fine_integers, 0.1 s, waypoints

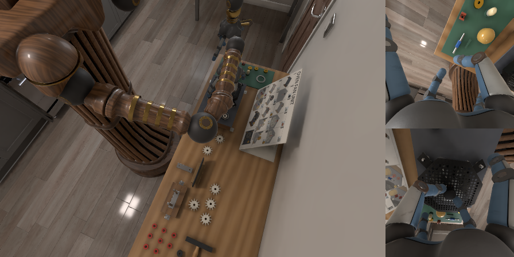R 586 158 1008, 0 0 -100, -66 75 0, 31, tips 0 -25 178, 116 0 177, 0 25 178, -115 0 177. L 551 442 1026, 2 5 -100, 89 -45 0, 34, tips 0 27 179, 146 0 157, 0 -27 179, -146 0 158. Base. Camera 564 -538 1938, -10 39 -91, 98 22 -2
58643,15765,100780,-11170,29356,-31,3085,0,-2511,17810,11553,2,17686,26,2534,17839,-11549,3,17665,55110,44240,102607,-26495,-16317,-721,3367,0,2653,17880,14627,0,15712,-1,-2674,17875,-14579,13,15782,0,0,0

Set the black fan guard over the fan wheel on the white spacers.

58653,15830,100765,-11166,29349,-35,3655,0,-2849,17836,11753,2,17586,27,2905,17808,-11749,3,17565,53913,35780,99607,-27243,-14871,-1124,3335,0,2622,17887,14582,0,15733,-1,-2635,17872,-14579,14,15792,39,14,6
